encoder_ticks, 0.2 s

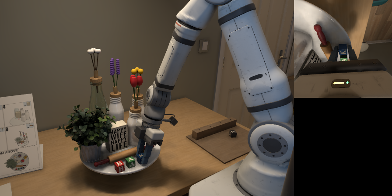R joints -25 20 138 47 21 -107, 375 215 101, 0 29 -96, -100 3 1, 31. Torso joints 560. Base. Camera -209 559 591, 79 -49 -37, -53 -85 0
1760,2278,3614,2588,2289,826,31,560,0,0,2048

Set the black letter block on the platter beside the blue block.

1766,2244,3614,2529,2315,883,31,561,0,0,2048
